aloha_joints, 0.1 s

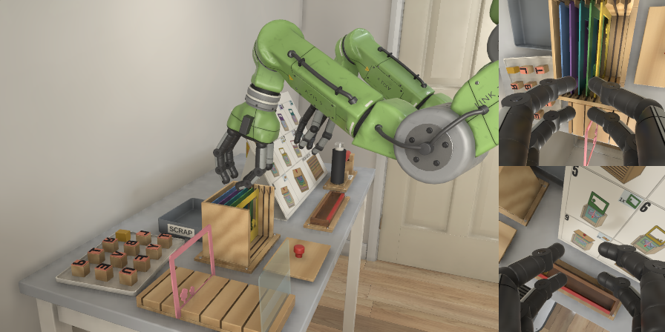R joints 18 -16 26 115 69 -135 101, 449 -236 180, 37 21 -91, 49 -87 0, 34, tips 18 -25 147, 18 25 147, -18 25 147, -18 -25 147. L joints -22 -12 46 84 129 126 155, 506 55 173, 30 0 -95, -95 0 -30, 12, tips 18 14 147, 18 -14 147, -18 -14 147, -18 14 146. Torso joints 800. Base. Camera 189 748 427, 37 -88 -29, -92 -39 1
[-0.382, -0.207, 0.796, 1.469, 2.250, 2.207, 2.702, 0.09, 0.018, 0.014, 0.147, 0.018, -0.014, 0.147, -0.018, -0.014, 0.147, -0.018, 0.014, 0.146, 0.318, -0.275, 0.445, 2.004, 1.213, -2.355, 1.765, 0.27, 0.018, -0.025, 0.147, 0.018, 0.025, 0.147, -0.018, 0.025, 0.147, -0.018, -0.025, 0.147, 0.800, 0.000, 0.000, 0.000]

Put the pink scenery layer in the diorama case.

[-0.246, -0.266, 0.797, 1.538, 2.307, 2.166, 2.602, 0.09, 0.018, 0.014, 0.146, 0.018, -0.014, 0.147, -0.018, -0.014, 0.147, -0.018, 0.014, 0.146, 0.317, -0.272, 0.444, 2.001, 1.210, -2.353, 1.764, 0.27, 0.018, -0.025, 0.146, 0.018, 0.025, 0.147, -0.018, 0.025, 0.147, -0.018, -0.025, 0.147, 0.800, 0.000, 0.000, 0.000]
